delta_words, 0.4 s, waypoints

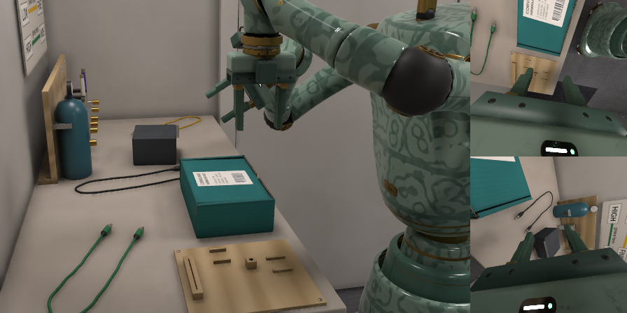R -32 308 1182, -83 53 -19, -52 -85 -10, 60. L 47 257 880, 0 100 -1, 98 0 22, 60. Base. Camera 483, 1 34 94, 100 -2 0

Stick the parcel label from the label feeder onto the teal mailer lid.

done
